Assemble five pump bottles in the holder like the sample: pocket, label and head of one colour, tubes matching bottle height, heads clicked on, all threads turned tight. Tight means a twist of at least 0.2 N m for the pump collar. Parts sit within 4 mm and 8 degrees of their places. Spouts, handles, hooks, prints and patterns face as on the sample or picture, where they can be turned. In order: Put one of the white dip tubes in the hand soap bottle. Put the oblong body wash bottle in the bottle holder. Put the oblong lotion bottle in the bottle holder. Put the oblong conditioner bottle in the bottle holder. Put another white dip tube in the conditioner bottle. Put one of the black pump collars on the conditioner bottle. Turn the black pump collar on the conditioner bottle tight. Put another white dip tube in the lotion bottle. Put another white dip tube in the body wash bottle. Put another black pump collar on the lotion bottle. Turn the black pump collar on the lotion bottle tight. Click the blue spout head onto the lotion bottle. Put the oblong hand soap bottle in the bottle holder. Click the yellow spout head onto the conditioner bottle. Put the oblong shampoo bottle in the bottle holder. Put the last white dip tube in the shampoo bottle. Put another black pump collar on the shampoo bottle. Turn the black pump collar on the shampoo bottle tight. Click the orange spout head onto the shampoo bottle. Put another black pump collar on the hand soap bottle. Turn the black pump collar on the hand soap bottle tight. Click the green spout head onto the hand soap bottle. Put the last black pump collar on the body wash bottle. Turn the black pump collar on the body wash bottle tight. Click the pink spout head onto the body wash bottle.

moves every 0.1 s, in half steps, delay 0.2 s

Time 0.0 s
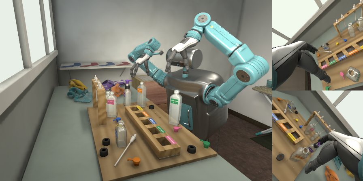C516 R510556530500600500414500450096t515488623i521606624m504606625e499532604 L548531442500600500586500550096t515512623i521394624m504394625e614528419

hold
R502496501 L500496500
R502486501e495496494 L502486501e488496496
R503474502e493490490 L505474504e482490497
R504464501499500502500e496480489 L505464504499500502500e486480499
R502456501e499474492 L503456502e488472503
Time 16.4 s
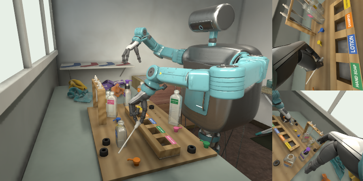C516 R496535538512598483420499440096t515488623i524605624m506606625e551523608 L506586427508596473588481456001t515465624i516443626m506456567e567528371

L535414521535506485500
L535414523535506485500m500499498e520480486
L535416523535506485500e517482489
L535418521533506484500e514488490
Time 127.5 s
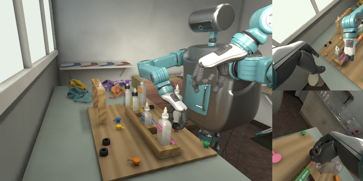C516 R544585417500600499564499423026t515523624i524564626m506563625e516541503 L554535374499598521600500503025t515481624i515426625m507456574e641523353

R444446559503462499500
R444446559503462499500
R442446558502462501500
R443450554500462500500
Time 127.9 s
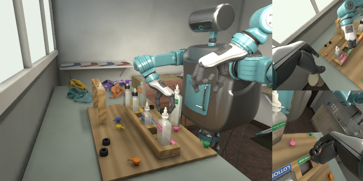C516 R532574429500600500582500443026t515523624i524564626m506563625e511534510 L554535374499598521600500503025t515481624i515426625m507456574e641522353

R446456553500462500500
R451470549502462501500
R458490541502462501500
R471508528502466501500
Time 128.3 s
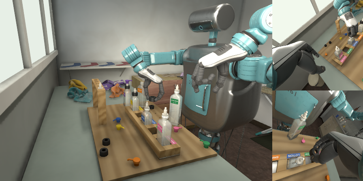C516 R520564440500600499595499468026t515523624i524564626m506563625e510530512 L554535374499598521600500503025t515481624i515426625m507456574e641523353

R484522516502474501500e505498487
R494524506502486501500
R497512501502494501500
R500504500
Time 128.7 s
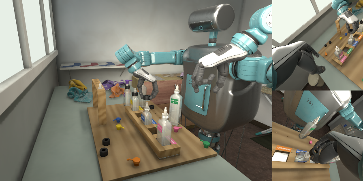C516 R515566446500600499599500489026t515523624i524564626m506563625e510529511 L554535374499598521600500503025t515481624i515426625m507456574e641523353

hold
hold
R504512499
R508522501
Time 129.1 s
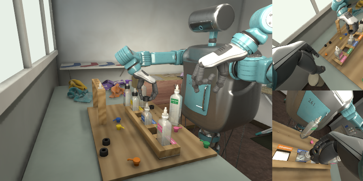C516 R515567446500600500600500491026t515523624i524564626m506563625e511529510 L554535374499598521600500503025t515481624i515426625m507456574e641523353

R506532500
R502536501
R498534499
R500528500
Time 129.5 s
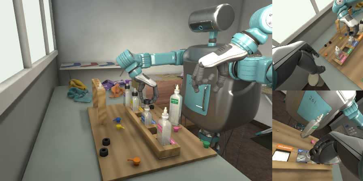C516 R516572446500600500600500491026t515523624i524564626m506563625e511531510 L554535374499598521600500503025t515481624i515426625m507456574e641523353

R500524500
R500520500
hold
R500504500
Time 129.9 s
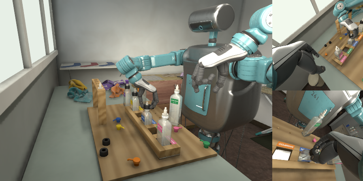C516 R516578446500600500600500491026t515523624i524564626m506563625e511535511 L554535374499598521600500503025t515481624i515426625m507456574e641523353

hold
hold
R500502500500530500500
R499502497500560500500e481508561
R498502499500584500500
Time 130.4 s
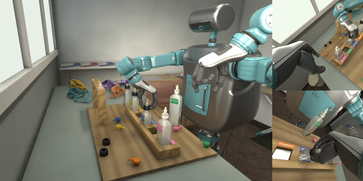C516 R516578445500600500599500489026t515523624i524564626m506563625e511536511 L554535374499598521600500503025t515481624i515426625m507456574e641523353

R499502497500598500500
R499502497498604499500e484500594
R498502499498604499500
R498504499498602499500
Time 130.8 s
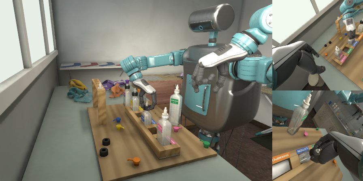C516 R515578445499600501574501433026t514523624i524564626m506563625e507537525 L554535374499598521600500503025t515481624i515426625m507456574e641523353

R499502497498598499500
R498504499498596499500e499496527
R498504499498598499500
R498502499498602499500t504521495i498487496m500494498
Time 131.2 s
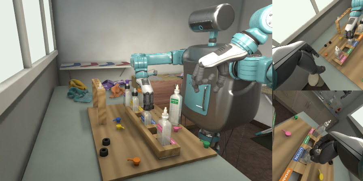C516 R515578445499600501512501401026t514523624i524563625m506563625e505533539 L554535374499598521600500503025t515481624i515426625m507456574e641522353

R498502499500604500500
R498504499500604500500
R497504501500604500500e507498424
R497504501500606500500
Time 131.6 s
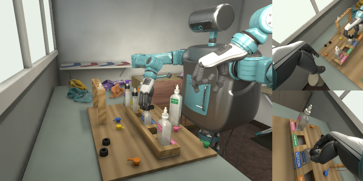C516 R514578445500600500443500418026t514523624i524563626m506563625e505534537 L554535374499598521600500503025t515481624i515426625m507456574e641523353

R499504502502606501500e518484407
R501504503502604501500e525452405
R501504503502604501500e530428409
R501504504502606501500e537438413
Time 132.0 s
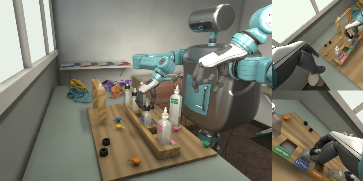C516 R514579445501600499402501479026t514523624i524563626m506563625e507533520 L554535374499598521600500503025t515481624i515426625m507456574e641523353

R499504504502606501500
R501502503502604501500e539488431
R503504503503604499500e538478439
R504502501502596501500e537474449
